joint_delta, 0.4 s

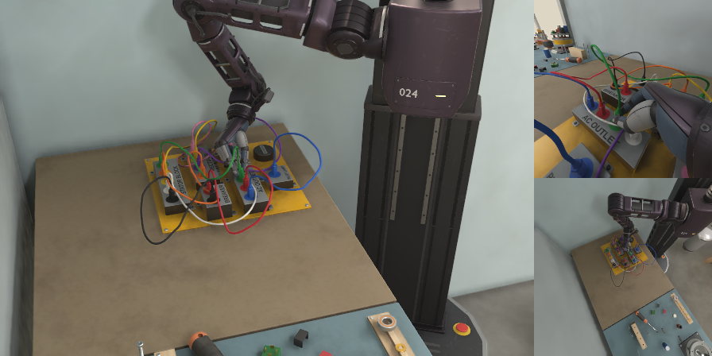R joints 153 72 96 130 -80 -78 -150, 170 -370 49, 46 45 -76, 75 -66 6, 0, tips 18 35 104, 13 52 107, 5 38 53, -8 36 47, -18 35 43. Torso joints 643. Base. Camera 1349 -5 829, -81 -21 -55, -25 97 -1

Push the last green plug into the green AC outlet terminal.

R492491515456428535522500t501531481i509459476m500500500r500500500l500500500 B500500500
